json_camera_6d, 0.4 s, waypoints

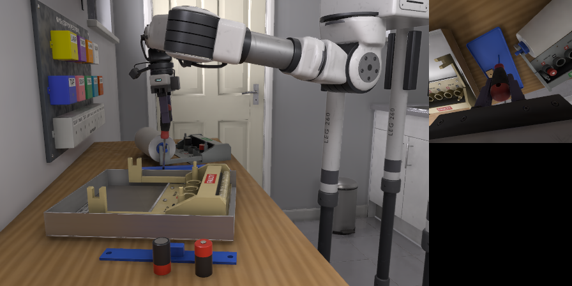R -135 -71 1001, 9 98 17, 6 -18 98, 31. Base. Camera 278, -1 -98 -19
{"arm": {"position": [-0.135, -0.071, 1.001], "rotation": [-0.994, 0.078, 0.078, 0.063, -0.181, 0.981], "gripper": 0.031}, "base": [0.000, 0.000, 0.000]}

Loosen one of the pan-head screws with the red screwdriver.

{"arm": {"position": [-0.153, -0.058, 1.005], "rotation": [-0.995, 0.059, 0.076, 0.063, -0.189, 0.980], "gripper": 0.029}, "base": [0.000, 0.000, 0.000]}
